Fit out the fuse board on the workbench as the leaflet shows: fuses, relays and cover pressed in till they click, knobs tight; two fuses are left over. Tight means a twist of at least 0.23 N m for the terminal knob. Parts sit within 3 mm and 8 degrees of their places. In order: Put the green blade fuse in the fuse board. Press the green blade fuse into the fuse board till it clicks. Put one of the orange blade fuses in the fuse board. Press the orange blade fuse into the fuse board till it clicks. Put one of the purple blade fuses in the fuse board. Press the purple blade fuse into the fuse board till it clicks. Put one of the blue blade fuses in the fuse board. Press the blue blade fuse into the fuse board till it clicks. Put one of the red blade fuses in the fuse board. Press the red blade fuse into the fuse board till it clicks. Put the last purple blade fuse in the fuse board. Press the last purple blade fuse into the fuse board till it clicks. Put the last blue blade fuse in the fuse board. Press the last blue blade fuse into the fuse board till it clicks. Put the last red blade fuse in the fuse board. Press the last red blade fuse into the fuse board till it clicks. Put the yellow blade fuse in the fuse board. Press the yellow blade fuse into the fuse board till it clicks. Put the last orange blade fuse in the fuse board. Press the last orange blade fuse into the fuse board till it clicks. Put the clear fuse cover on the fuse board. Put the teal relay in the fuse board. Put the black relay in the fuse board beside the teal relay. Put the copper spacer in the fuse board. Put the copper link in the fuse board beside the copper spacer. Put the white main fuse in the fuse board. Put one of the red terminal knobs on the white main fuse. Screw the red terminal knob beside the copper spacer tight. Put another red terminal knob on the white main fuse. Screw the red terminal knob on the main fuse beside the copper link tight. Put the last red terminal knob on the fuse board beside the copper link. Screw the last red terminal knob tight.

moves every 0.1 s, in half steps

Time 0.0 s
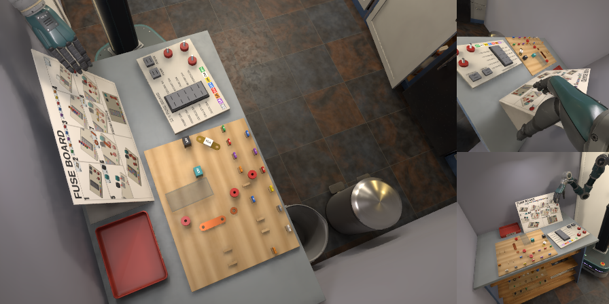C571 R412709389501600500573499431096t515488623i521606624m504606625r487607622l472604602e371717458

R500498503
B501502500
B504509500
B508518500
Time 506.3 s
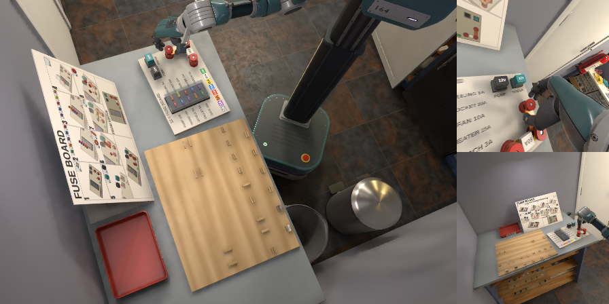C571 R472746422499600501403499524038t515521624i523573626m507574625r490540563l478539557e567715454

R502498501497398501500m500499500r500500502l501500502
R502498501497398501500r500500502e472408629
R502498501497396501500r500500502l501500502
R502498501497400498500l500500501e434386598
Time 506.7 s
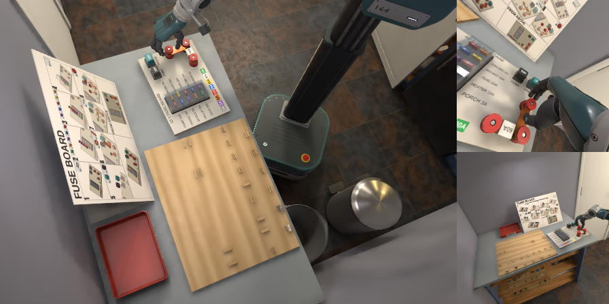C571 R472746422499600500412499452038t515521624i523573626m506574625r490540565l479539559e562697480

R500498500497406498500r500500501
R498496499496410500500e426414539
R499496497497412501500e435454505
R499494497497416501500e451502477
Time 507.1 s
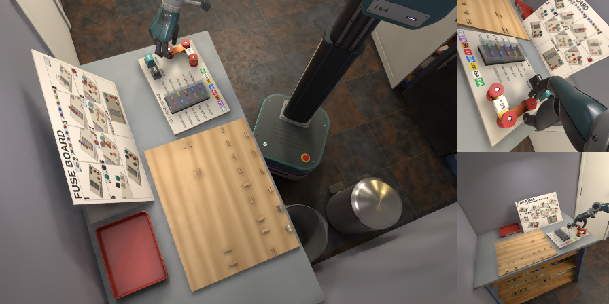C571 R471745422499600499458499409038t515521624i523573626m506573625r490540566l479539559e548680489

R500494496496442500500
R500496496
hold
hold
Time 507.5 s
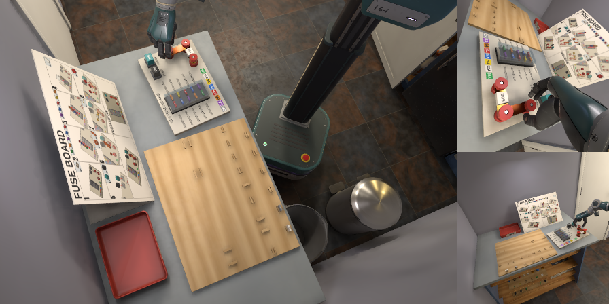C571 R471745422500600498475498403038t515521624i523573626m506573625r490540566l479539559e545682486

R502498497500504500500t500502500i500497500m500497500
R500498496502508501500t500507500i500491500m500492500
R500500496502510501500t500511500i500494500m500489500e505510496
R502500497500510500500t500506500i500494500m500495500e509518491
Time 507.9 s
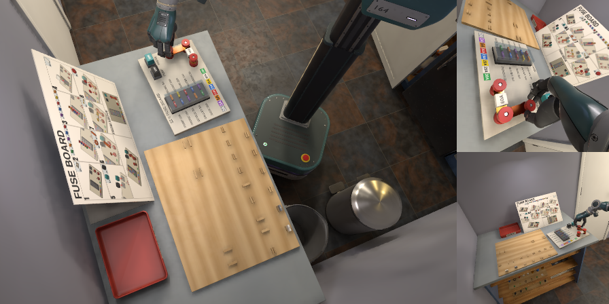C571 R471745422499600498470498405023t515528624i523566626m506565626r490540566l479539559e546683486

R502500497500510500500t499500500i500495500e510520490
R501500498500508500500t501504499i500496499m500497499e509518491
R501500498500508500500t502510497i499496498m500495497r500500497l501500498e506512494
R501500498500516500500m500495498e511510497
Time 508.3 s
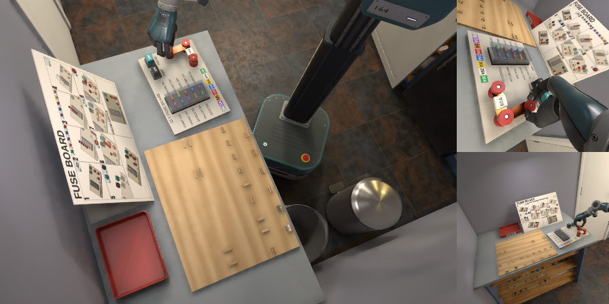C571 R471745422500600498463498407022t515528624i524564625m507565625r490540564l479539558e548686485

R502502497502548501500t502510498i499495499m499494499r500500497l501500497e542536487
R502502497502584501500m499494499r500500497e568562472
R504502497502602501500t501511498i500494499l501500497e576578453
R502502497502606501500t501513496i499493498m500494497r500500497
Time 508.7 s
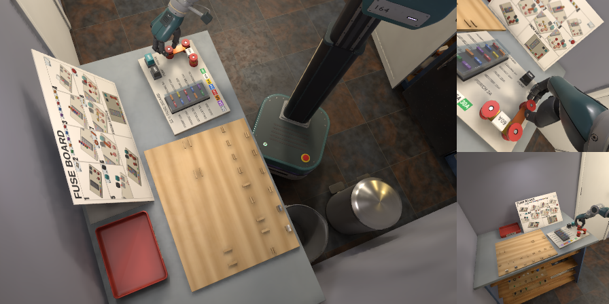C571 R471745422499600498418498443021t515529624i524564626m506564626r490540561l479539555e561697480

R501502498502606501500t501514496m500493497l500500498
R501502498503606499500i499493498r500501497l500500498e532574401
R503500499503608499500l500501498e501550420
R503500499503610499500r500501498e475534431
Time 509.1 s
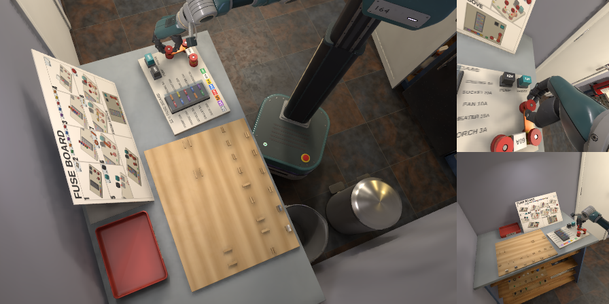C571 R471746422499600499401499516020t515529624i524564626m506564625r490541558l479540553e568712462

R503500499502610501500e462532417
R503500499503610499500t502513496r500501499l500501499
R503498499503610499500
R503498499503610499500
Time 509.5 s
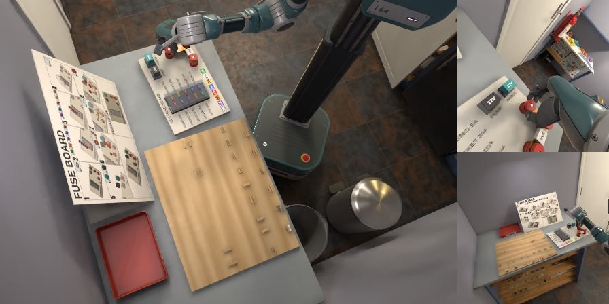C571 R471746422498600500442499582021t513529624i525563625m506565626r490542557l479541552e561719440

R505498498504578497500t505514497m500491497r499501499l500501499
R505498498504536497500
R504498500501508498500
hold
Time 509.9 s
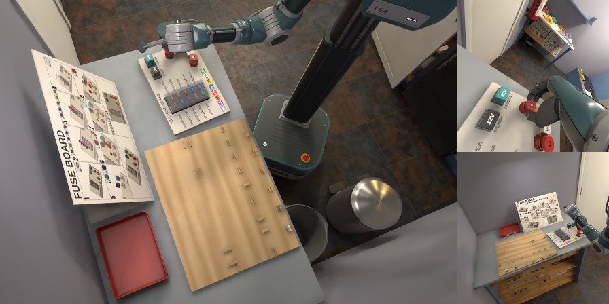C571 R471746422499600501465498594020t512530624i525563625m507565626r490542556l478542551e556719428

Rt506511497m499491497r500501500
R504500500501502498500t503505499i499497499m500496499
R504500500501506498500t499500500i500501500m500501500r500499500
R504498500500508500500t500499500r500499500
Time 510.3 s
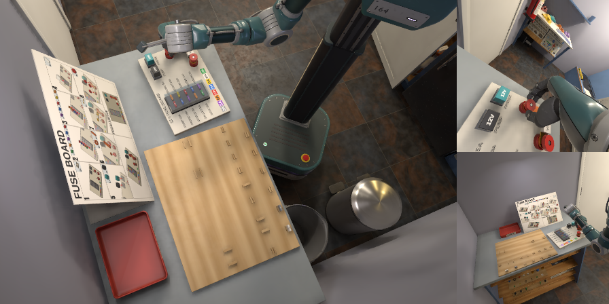C571 R471746422499600502467498594022t512529624i525565626m507567626r490542556l478542551e556719428

R504496500t500498500i500501500m500502500
R503496502498472499500t501498500i500501500m500502500
R503498502498428499500t500496500i500503500m500504500
R503498504500400500500t501496500i499506499m500504499r500500503l500499504
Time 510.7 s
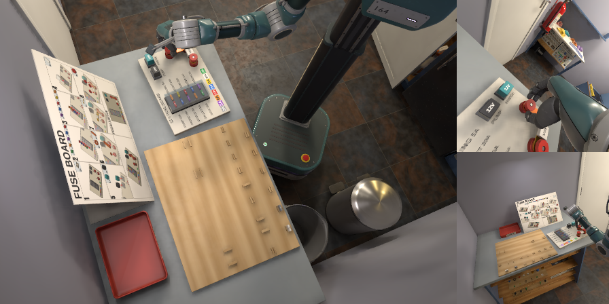C571 R471746422499600501439499579029t512525624i525568626m507570626r490542556l478542551e560720434

R503498504500392500500t502497500i499504499m500502499r500499504l500499503e540476625
R501500503500392500500t502498500i499502500r500499507l501498505
R500500500497392501500l500500503
R500498500497422501500r500499504l500500503
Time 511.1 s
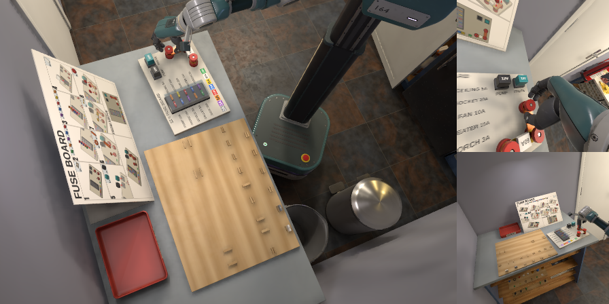C571 R471745422499600501401499516033t514523624i524571625m507572625r490541563l478540556e566712460

R501496498497464501500t501500500r500500502l500500502e499472547
Rr500500502
Rl500500501
Rm500499500l501500501
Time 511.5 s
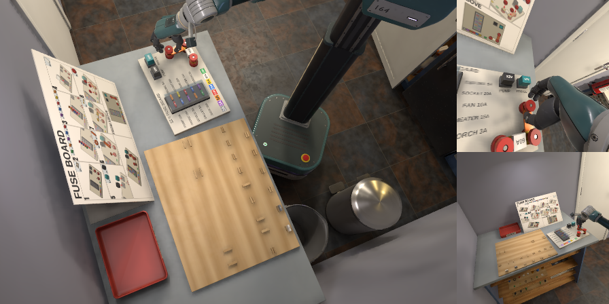C571 R471745422499600500400499508033t515523624i524571626m507572625r490540566l478540558e566709465

R502500501
hold
Rl500499501
hold
R501500498
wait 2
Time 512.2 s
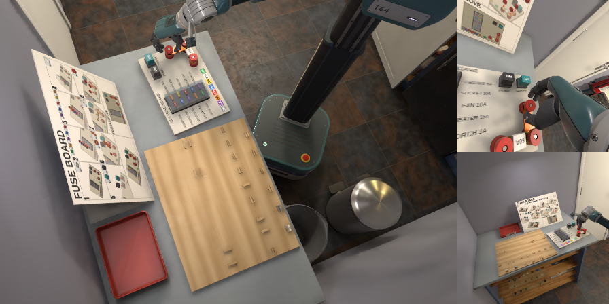C571 R471745422499600500400499508033t515523624i524571626m507571625r490540566l478539559e566709465

R503498499i500498500m500499500
Rt500506500i500493500m500493500
Rt500511500i500488500m500488500
Rt500511500i500494500m500495500
Rt500499500i499498499
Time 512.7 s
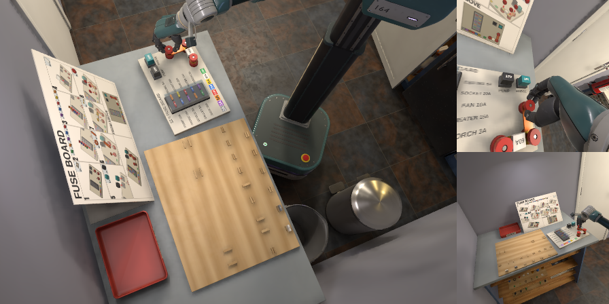C571 R471745422499600500400499508021t515528625i525564626m507564626r490540566l478539559e566709465

Rt502515495i498492497m499492496r500500499l500500499
Rt503530487i497484494m499484492r500500497l501500497
Rt505540480i497478491m499480489
R503498499r500500497l501501497
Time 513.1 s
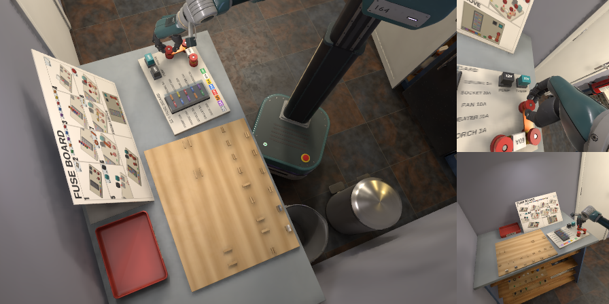C571 R471745422499600500400499508019t515530624i525563625m508564625r490540563l479539557e566709466

R501498498500504500500t505539481i496478491m498479490r500500497
R502498497500526500500l500500498
R502500497502550501500r500500497l500500498
R502500497502564501500
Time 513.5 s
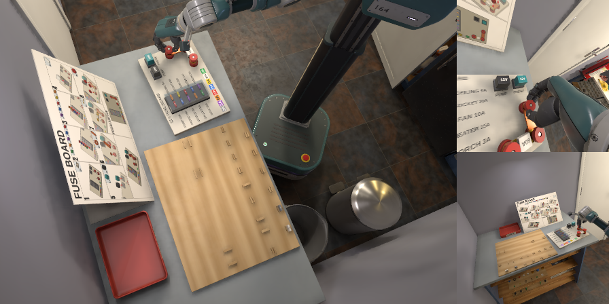C571 R471745422498600500405498531018t511530624i525562625m509564625r490540560l479540554e567713459

R503502499500566500500t509538481i495480492m496478489r500501497l500501498e483530428
R504502500500566500500e472520439
R505502503501566498500t514536483i496482493r500501498l500501498
R505502503501566498500
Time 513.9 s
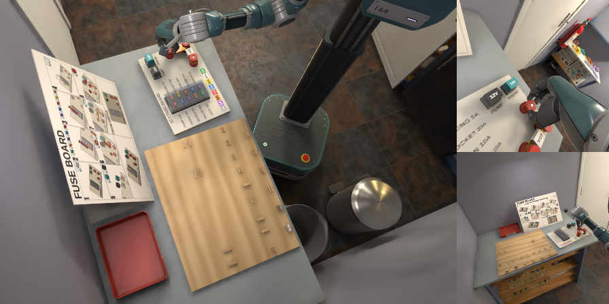C571 R471746422499600501430499572016t508531623i524563626m503562625r490541557l478541552e563718444

R506502501501562498500t516536483i497480492m502480491r500501499l500501499
R503500499501540498500t516535483i496478491m502483492e475504459
Rt516533484m502486493r499501499
R498500495500502500500t516532486m500488494r499501499
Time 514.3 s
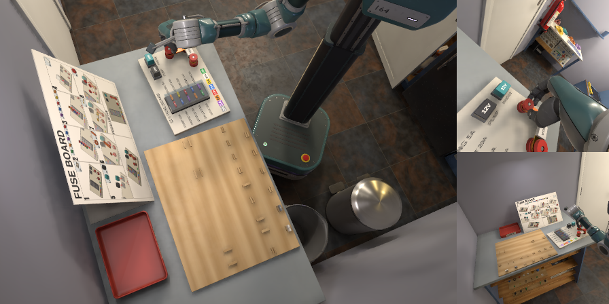C571 R472746423500600501449499586014t510532623i522564626m506559624r490542556l478542551e559719435

Rt515531486
Rt512524491i499483494m499491496
R497500494499502502500t504508498i500494498m501498499
R495500493499504502500t500499500i500501500m501501500
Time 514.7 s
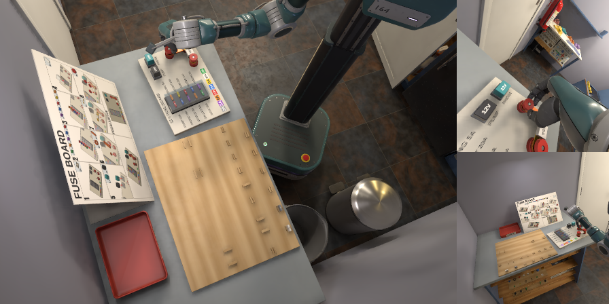C571 R472746423499600502451498587016t509532623i523565626m506559624r490543556l478542551e559719435

R495498493500506500500t500499500i499501500m501502500
R497494494500500500500t501498500i499501500m500501500
R496494495499466502500t502498500i499502500m500502500
R497496496497428501500t503495500i500504500m500506500r500499502l500499501
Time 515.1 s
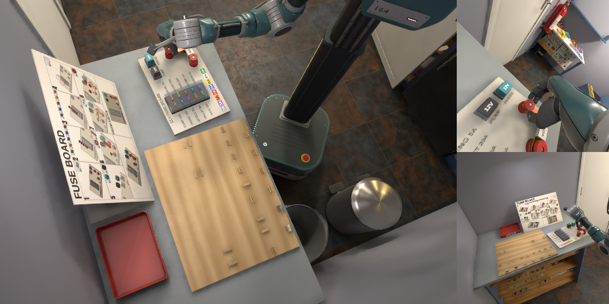C571 R471746422499600502440498580023t509528623i522568626m506564625r490542556l478542551e559719436

R499498497497408501500t505493501i501505500m501508500l500500503e533478605
R503498499499406502500t505494501i501502499m501507499r500498506l500499504
R503498499499406502500t503497501i501500499m500504500r500499504l501497504
R503498499498412499500m500501501l501498505
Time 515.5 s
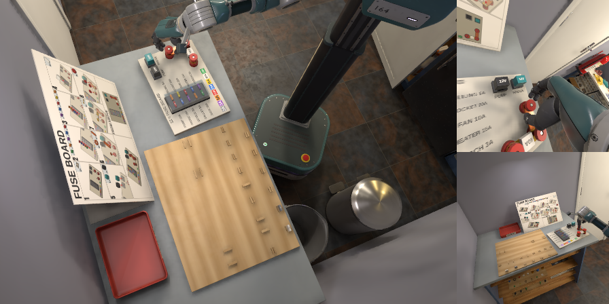C571 R471745422499600501403499525035t514522624i523571625m507572625r490540561l478539556e565713458

R500496500497442501500t501501500i501500500m500499501r500500502e498458572
Rm500499500
Rr500500502l501500502
Rr500500502
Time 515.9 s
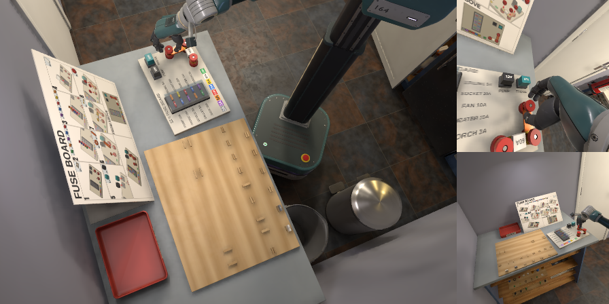C571 R471745422498600500400498508033t515523624i524571625m507571625r490540564l479539559e565708467

R504500497r500500502
R503500499r500500502
Rt500502500i500498500m500498500
Rt500507500i500492500m500492500
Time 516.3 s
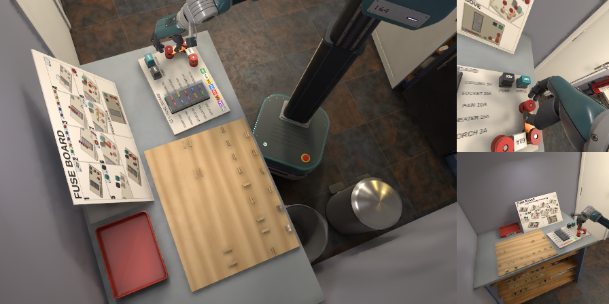C571 R471745422498600499400498508031t515524624i524570625m507570625r490540566l479539560e566708467

Rt500511500i500488500m500488500
Rt500505500i500495500m500496500
R504500497t501510497i499497498m499496497r500500499l500500499
Rt503526490i498490496m499489494r500500497l500500497
